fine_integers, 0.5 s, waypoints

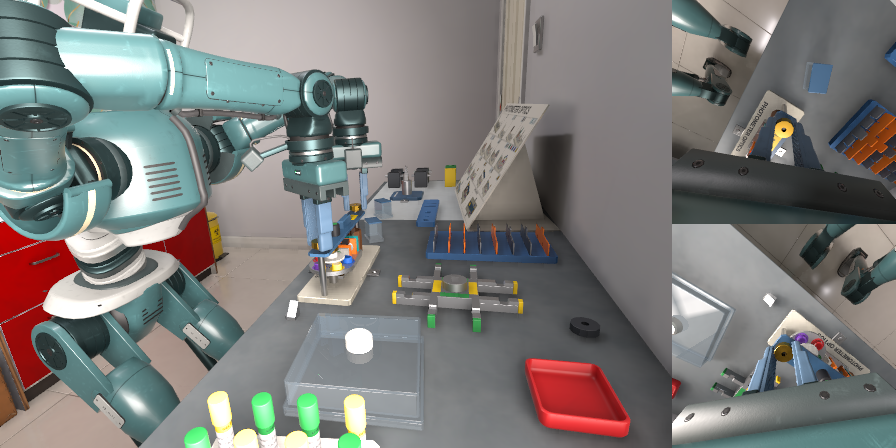R 440 -110 103, 0 0 -100, -77 63 0, 23. L 440 106 104, -1 0 -100, 95 32 -1, 24. Base. Camera 643 -619 290, -31 91 -29, 95 30 -8
44028,-10969,10308,13432,-28354,-20,2332,44032,10633,10412,-18231,-25517,56,2373,0,0,0

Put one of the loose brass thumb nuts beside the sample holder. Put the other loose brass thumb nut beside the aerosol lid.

44015,-10968,10718,25769,-18062,5,0,43949,10572,10721,-2932,-31228,78,0,-20,-4,-1
